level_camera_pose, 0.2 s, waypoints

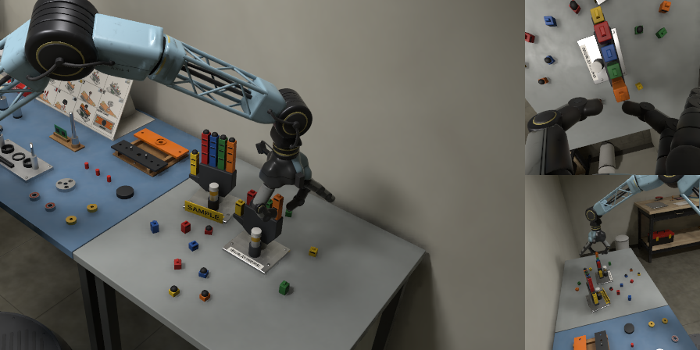R 108 855 1046, 4 100 4, 83 -5 55, 29, tips 0 -27 158, 30 124 157, 0 25 160, -30 125 157. Base. Camera 1022, 4 58 81, 100 -7 0
R527714512504600504583495555029t500500500i500500500m500500500r500500500 B500500500

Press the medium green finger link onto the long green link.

R528719505505600502596495528028t500499500
